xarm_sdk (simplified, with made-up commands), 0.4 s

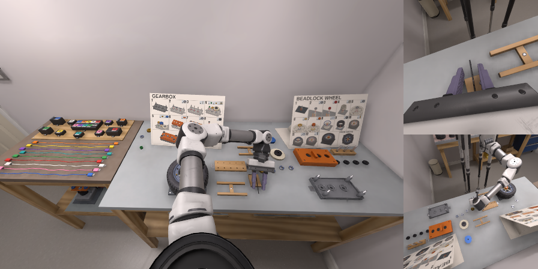R 579 -256 21, -70 10 -70, 14 99 0, 31. Base. Head 0 42. Camera 253 0 628, 74 0 -67, 0 -100 0
arm.set_servo_cartesian([579.3, -255.7, 21.1, -179.8, -45.2, 171.7])
arm.set_gripper_position(243)
base.move(0.0, 0.0, 0.0)
head.move(0.1, 41.9)

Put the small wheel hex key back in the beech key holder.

arm.set_servo_cartesian([582.7, -254.5, 23.8, -179.8, -45.0, 171.8])
arm.set_gripper_position(340)
